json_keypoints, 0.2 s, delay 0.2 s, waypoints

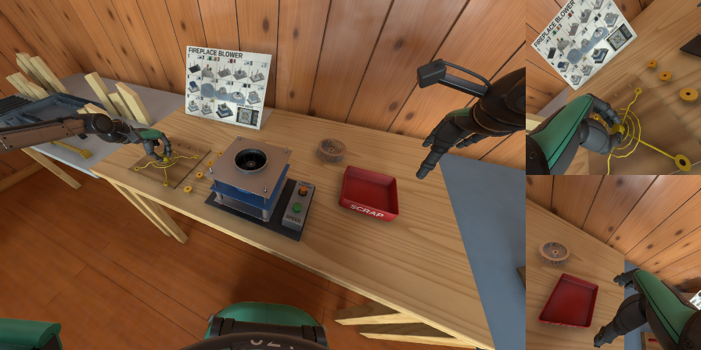R 441 -323 220, 0 0 -100, 82 -57 0, 96, tips 15 -12 123, 21 106 124, 4 106 125, -13 107 122, -28 104 102. L 590 405 49, 2 0 -100, -95 32 -2, 14, tips 15 -32 124, 23 -60 125, 7 -61 125, -10 -43 56, -22 -42 51. Base. Head 4 41. Camera 143 6 481, 65 5 -75, 7 -100 -1
{"right": {"points": [441.7, -322.7, 340.4, 393.6, -289.5, 220.6, 488.8, -355.8, 220.2], "thumb": [15.0, -12.0, 123.1], "index": [21.1, 105.6, 124.2], "middle": [4.0, 106.2, 125.3], "ring": [-12.5, 106.7, 121.6], "little": [-28.1, 104.4, 102.2]}, "left": {"points": [587.9, 404.6, 168.8, 574.1, 410.1, 48.5, 606.0, 399.3, 49.1], "thumb": [14.8, -31.8, 123.9], "index": [23.2, -60.2, 125.4], "middle": [6.8, -60.7, 125.3], "ring": [-9.7, -42.8, 55.9], "little": [-21.8, -41.6, 51.2]}, "base": [0.0, 0.0, 0.000], "head": [0.070, 0.717]}

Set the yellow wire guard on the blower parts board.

{"right": {"points": [441.4, -322.9, 340.5, 393.4, -289.6, 220.7, 488.5, -355.9, 220.3]}, "left": {"points": [588.9, 405.3, 168.6, 580.6, 408.5, 48.4, 599.8, 401.7, 48.7], "thumb": [17.0, -46.8, 119.0], "index": [21.5, -51.6, 122.5], "middle": [6.6, -54.2, 122.9], "ring": [-9.8, -43.1, 55.8], "little": [-21.2, -40.8, 52.0]}, "base": [0.1, 0.0, 0.000]}
